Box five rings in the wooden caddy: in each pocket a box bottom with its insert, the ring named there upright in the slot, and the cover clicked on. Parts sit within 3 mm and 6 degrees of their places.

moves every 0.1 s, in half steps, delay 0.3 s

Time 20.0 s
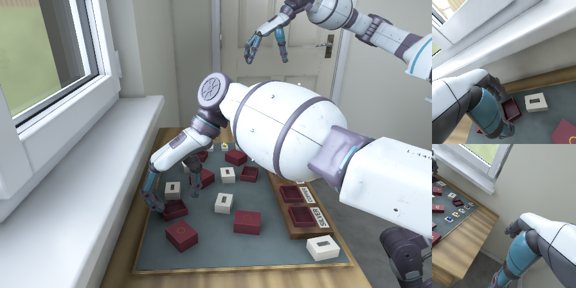C526 R552545533500600499400500495119t521486652i530630654m506630655e677524582 L478595381502600500590498543066t521485653i534399655m509399655e576549303

hold
hold
L502506500
L502510502500498502500
L502516502
L500518500t500497500i500502500m500502500
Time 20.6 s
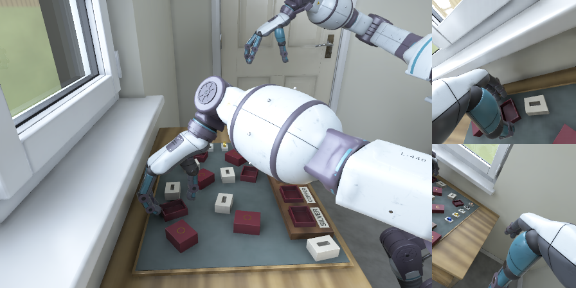C526 R552545533500600499400500495119t521486652i530630654m506630655e677524582 L476597381501600500590499544066t521485653i534399655m509399655e576550304

L500516500t500493500i500505500m500505500
L500510500
Li500505500m500505500
Lt500496500i500505500m500505500
Lt500501500i500505500m500505500
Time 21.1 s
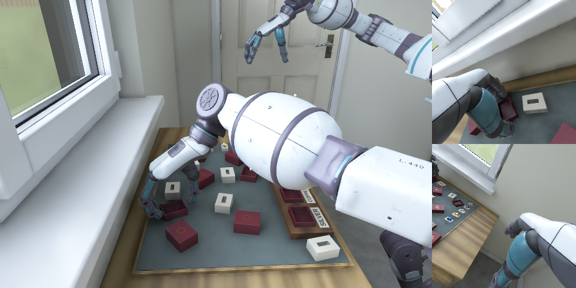C526 R552545533500600499400500495119t521486652i530630654m506630655e677524582 L476600381500600500590500544061t521483653i534401655m509401655e576552304

Lt500497500i500501500m500501500
Lt501489499i500503500m500503499
Lt501481497i499505499m500505498
L500498500t501482497i499507499m500507498
L502484500500502500500t501482497i499510499m500510498e502486494
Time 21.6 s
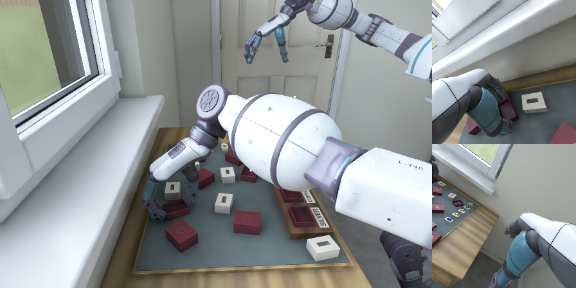C526 R552545533500600499400500495119t521486652i530630654m506630655e677524582 L477601381500600500590500544054t521481653i534407655m509407655e576552304

L508470504500508500500i499511498
L526462511500522500500
L549468520500538498500
L565474528498552496500
L573478530498560496500e530488449
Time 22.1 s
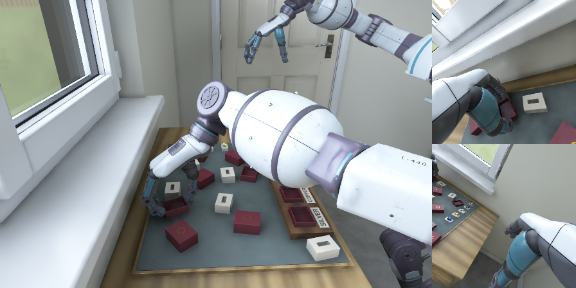C526 R552545533500600499400500495119t521486652i530630654m506630655e677524582 L477598381500600500591500542051t521477653i533406655m509406655e576550303

L577482534498564496500e530490451
L577484534498564496500e531492453
L577490536498564496500e527500461
L577492534498564496500e525500465
L579494534498564496500e523502469
